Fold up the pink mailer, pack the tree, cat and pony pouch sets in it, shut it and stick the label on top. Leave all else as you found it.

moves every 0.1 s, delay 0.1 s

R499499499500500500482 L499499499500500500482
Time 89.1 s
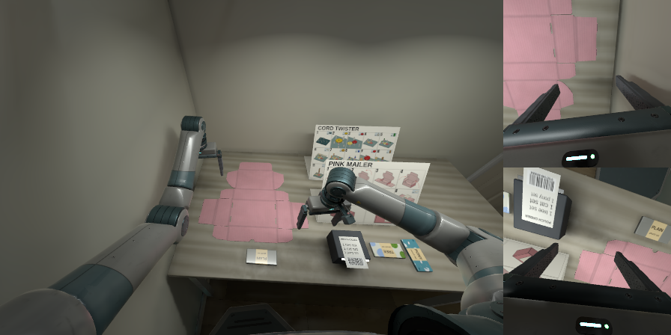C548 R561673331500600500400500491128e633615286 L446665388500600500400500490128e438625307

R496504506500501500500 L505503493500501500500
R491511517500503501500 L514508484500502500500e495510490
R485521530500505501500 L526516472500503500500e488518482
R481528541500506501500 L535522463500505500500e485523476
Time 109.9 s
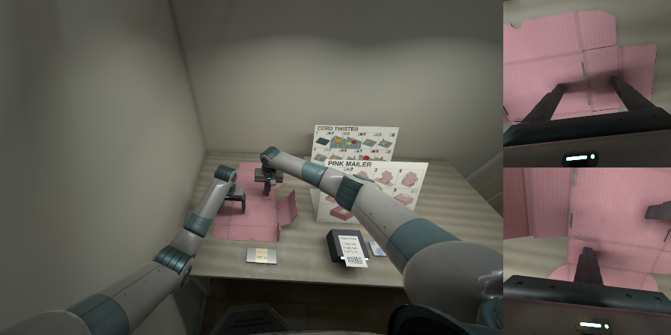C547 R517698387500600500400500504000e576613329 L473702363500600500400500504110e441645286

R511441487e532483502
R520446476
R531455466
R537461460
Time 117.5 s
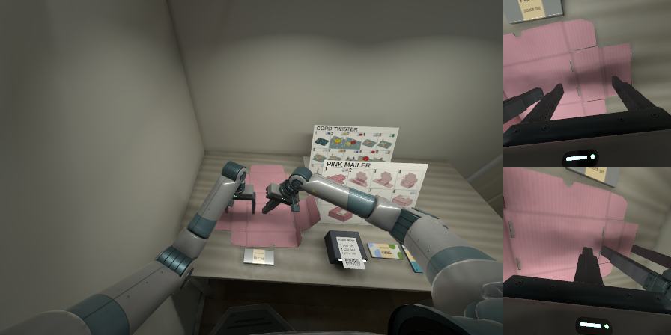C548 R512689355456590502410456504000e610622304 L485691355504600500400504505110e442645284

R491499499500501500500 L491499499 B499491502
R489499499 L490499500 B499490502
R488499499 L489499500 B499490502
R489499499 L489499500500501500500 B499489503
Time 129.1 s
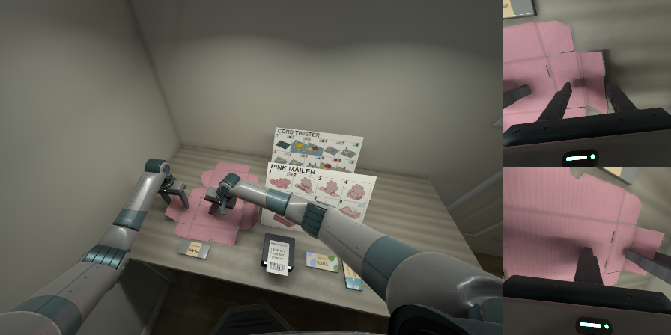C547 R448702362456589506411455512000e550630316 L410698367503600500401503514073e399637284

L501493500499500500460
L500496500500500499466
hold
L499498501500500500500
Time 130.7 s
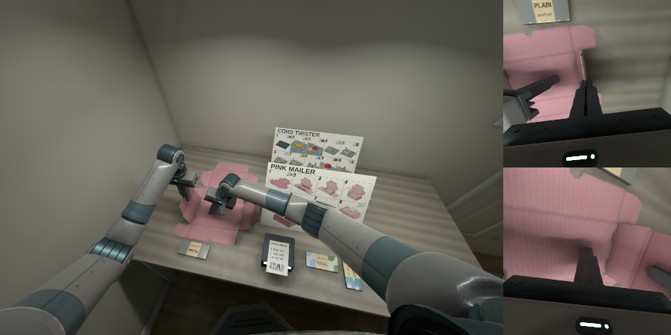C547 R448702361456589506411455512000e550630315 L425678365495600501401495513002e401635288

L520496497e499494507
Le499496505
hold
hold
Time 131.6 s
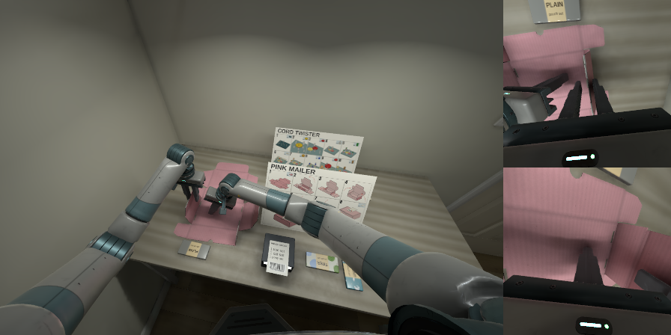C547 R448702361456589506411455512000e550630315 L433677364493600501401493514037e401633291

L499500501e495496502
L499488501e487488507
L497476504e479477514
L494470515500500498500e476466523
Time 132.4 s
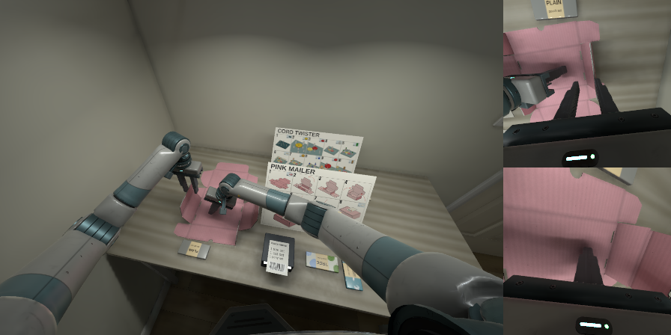C547 R448702362456589506411455512000e550630316 L431668371495600501401495514036e392620300

L467520549500500496500
L461530540
L460538532
L467548522
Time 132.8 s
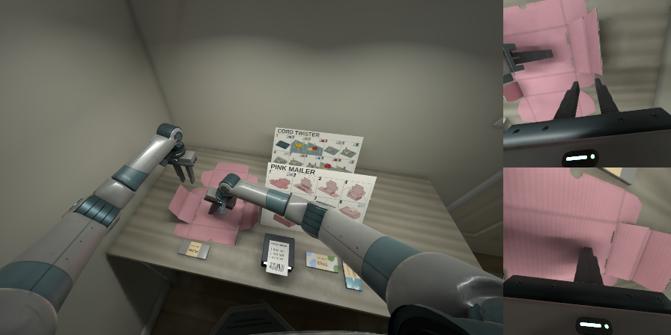C547 R448702361456589506411455512000e550630315 L422672386500600499401500514036e394612307

L477554514
L488553507
L495545503
L498529500
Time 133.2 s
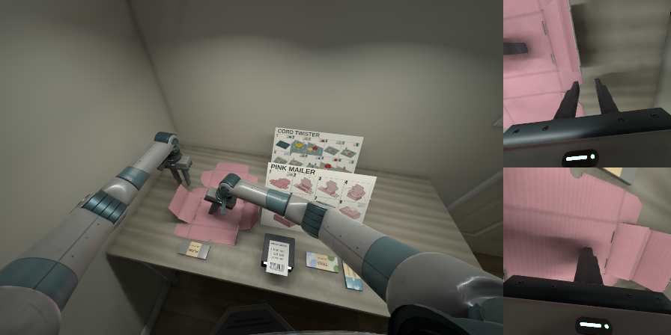C547 R448702361456589506411455512000e550630315 L414685392501600499401501514036e398612309

L499516500
hold
hold
hold
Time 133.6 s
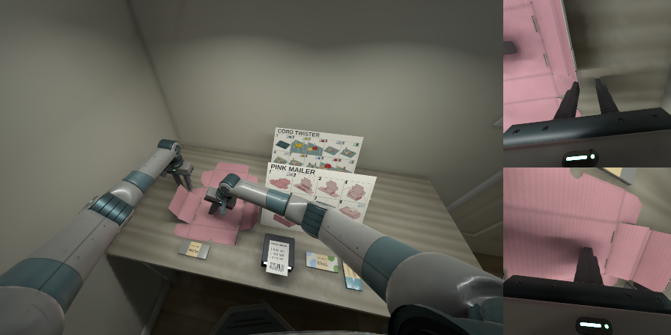C547 R448702361456589506411455512000e550630315 L413694392500600500401500514036e401614309

hold
L500511499500500500464
L500521499
L501528498
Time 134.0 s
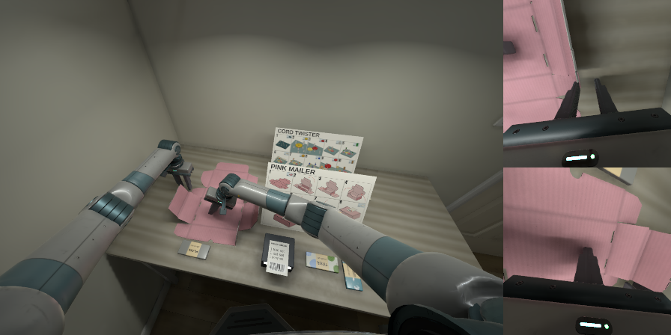C547 R448702361456589506411455512000e550630315 L413695392500600500401500514019e401614309

L502526499
L506518499
L510509499
hold
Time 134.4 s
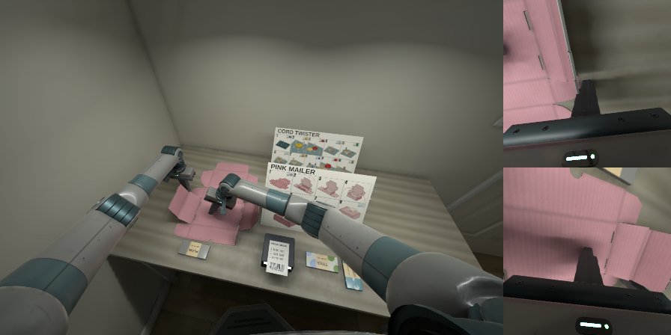C547 R448702361456589506411455512000e550630315 L414703391500600500401500514000e405616310

L506500500
L503495500
L504489500
L506482499
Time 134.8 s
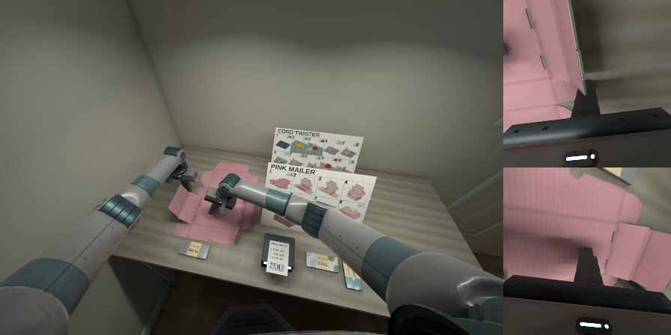C547 R448702361456589506411455512000e550630315 L415703391499600500401499514000e405617309

L508479499
L512477499
L516476498
L522476497
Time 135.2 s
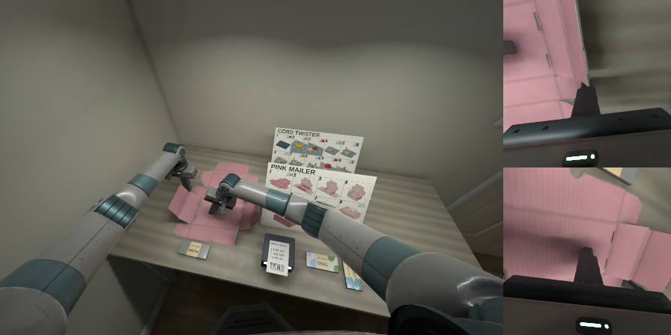C547 R448702361456589506411455512000e551630315 L417697391499600500401499514000e403616309

L528478496
L534483495
L537489495
L540497495
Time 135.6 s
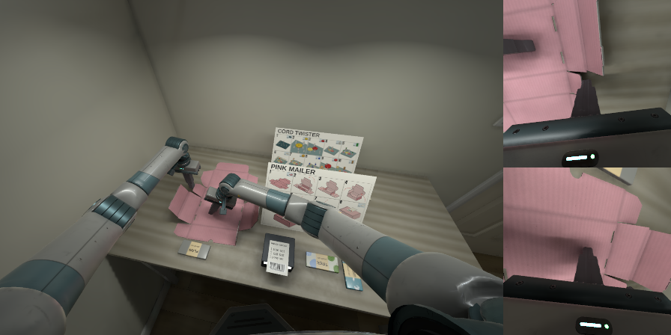C547 R448702362456589506411455512000e550630316 L422690391499600501401499514000e403616309

L538503495
L536509495
L532516495
L529523496
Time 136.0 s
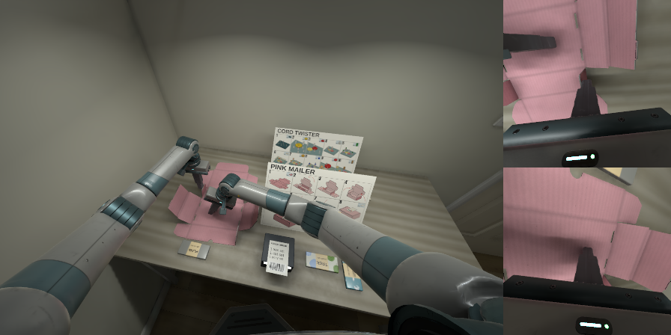C547 R448702361456589506411455512000e550630315 L435689389499600500401499514000e407618309

L523529497
L517532498
L510532499
L505523499
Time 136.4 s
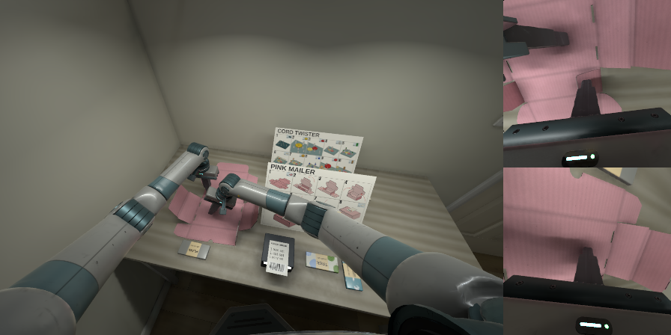C547 R448702361455589506411455512000e550630315 L444696388500600500401500514000e414621309

L502511499
L500491500
L499474499
L492457495
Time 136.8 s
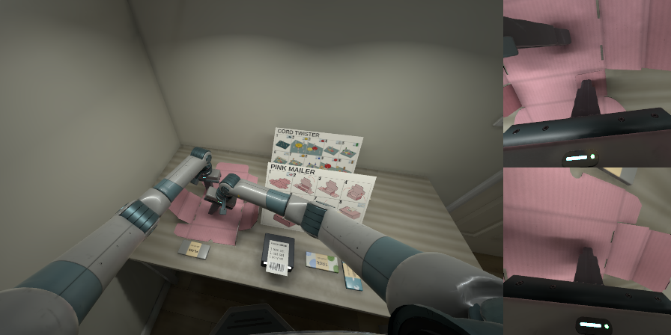C547 R448702362456589506411455512000e550630316 L445701387500600500401500514000e416622309

L481448489
L465460477
L453478466
L451495454
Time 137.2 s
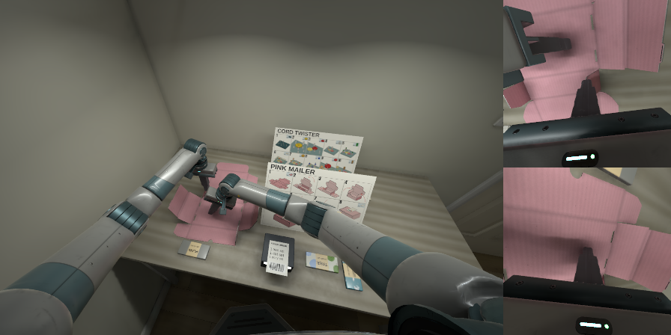C547 R448702361455589506411455512000e550630315 L441687384500600501401500514000e407621306

L458505444
L470510437
L479513432e458518446
L484515429e461515445
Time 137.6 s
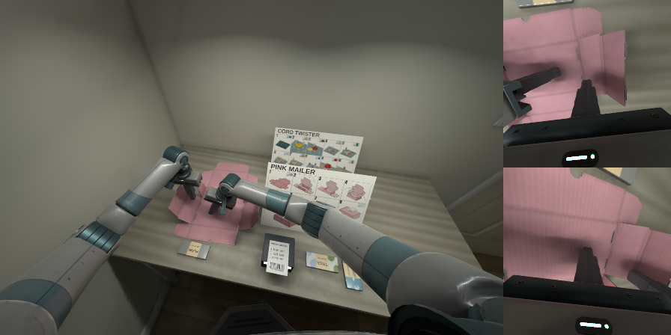C547 R448702361456589506411455512000e550630315 L428686368500600501401500514000e391627292

L484516431
L474519442
L462522458
L453526478
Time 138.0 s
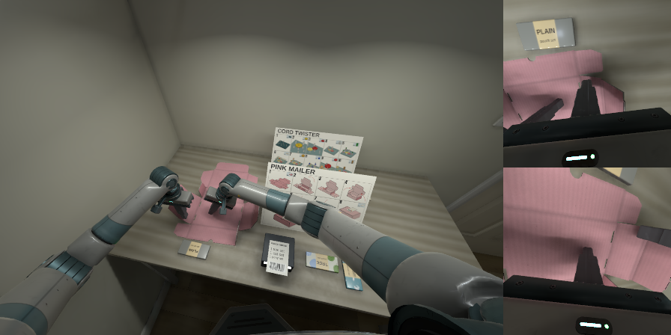C547 R448702362456589506411455512000e550630316 L423691347500600501401500514000e379631274

L451528493
L464528501
L479526503
L492519501
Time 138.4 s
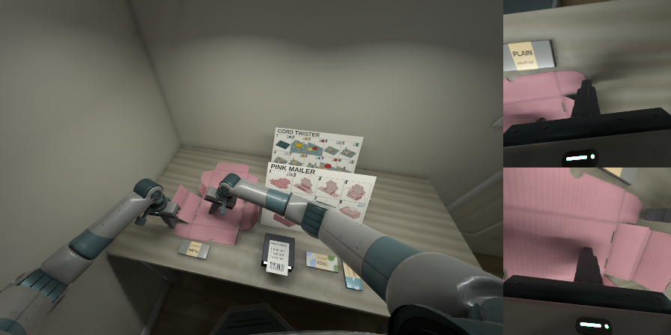C547 R448702362456589506411455512000e550630316 L409699342500600500401500514000e372629266

hold
hold
hold
L504501499
